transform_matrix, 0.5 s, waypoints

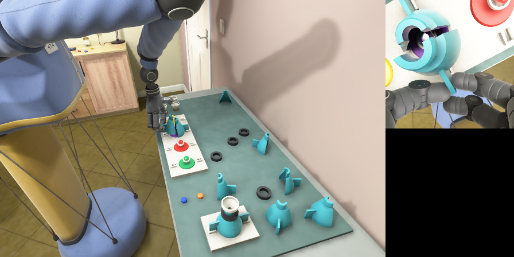R 500 -75 76, 4 -4 -100, -45 -89 2, 0, tips 0 -10 159, 15 11 160, -15 3 157. Base. Camera 551 -953 668, 9 81 -58, 99 -16 -6
matrix: 0.893 -0.448 0.041 0.500 -0.447 -0.894 -0.043 -0.075 0.056 0.020 -0.998 0.076; gripper: 0.000; thumb: 0.000 -0.010 0.159; index: 0.015 0.011 0.160; middle: -0.015 0.003 0.157
base: 0.000 0.000 0.000

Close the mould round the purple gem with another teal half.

matrix: 0.883 -0.462 0.082 0.512 -0.462 -0.887 -0.025 -0.070 0.085 -0.015 -0.996 0.065; thumb: 0.000 -0.002 0.153; index: 0.015 -0.001 0.154; middle: -0.015 0.000 0.156
